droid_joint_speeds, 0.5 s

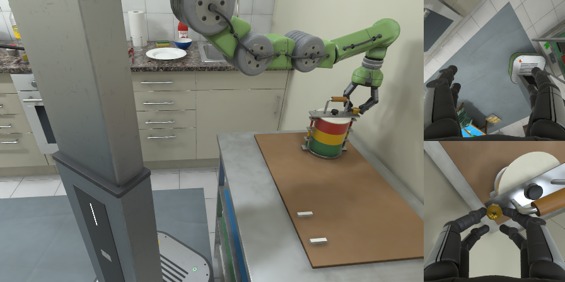R joints 34 48 25 28 135 127 2, 584 -529 190, 0 1 -100, -18 98 1, 24, tips 18 -20 147, 18 21 147, -18 17 147, -18 -18 147. L joints 49 -28 87 59 72 -161 113, 325 477 196, 0 0 -100, 0 -100 0, 126, tips 18 74 147, 18 -74 147, -18 -74 147, -18 74 147. Torso joints 816. Base. Camera -460 -579 629, 70 44 -56, 55 -83 3

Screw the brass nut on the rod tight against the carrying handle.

[0.04, 0.12, -0.29, 0.21, -0.04, 0.05, 1.54, 0.95, 0.000, 0.023, -0.008, 0.000, -0.032, -0.010, 0.000, -0.023, -0.010, 0.000, 0.023, -0.010, 0.00, 0.00, 0.00, 0.00, 0.00, 0.00, 0.00, 0.00, 0.000, 0.000, 0.000, 0.000, 0.000, 0.000, 0.000, 0.000, 0.000, 0.000, 0.000, 0.000, 0.000, 0.000, 0.000, 0.000]
